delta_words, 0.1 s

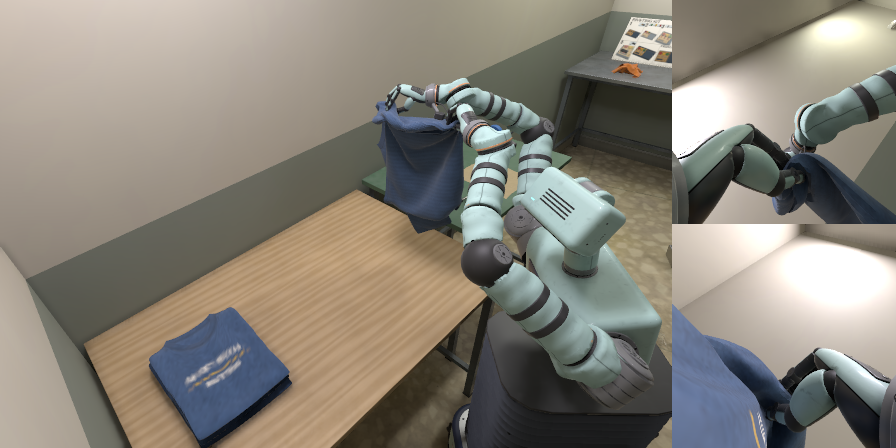R 124 466 1166, -71 66 23, -63 -75 21, 5, tips 9 20 104, 18 37 103, 3 39 106. L 275 451 1003, -24 58 78, 16 82 -55, 1, tips 18 -28 105, 18 -43 106, 3 -39 105. Base. Camera 1027, -4 61 79, 100 7 0

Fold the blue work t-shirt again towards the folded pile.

R right 0 tipaway 0 close 5t507534486i496481488m502487492 L right 0 tipaway 0 close 1t499466482i497526486m501511493 B500500500
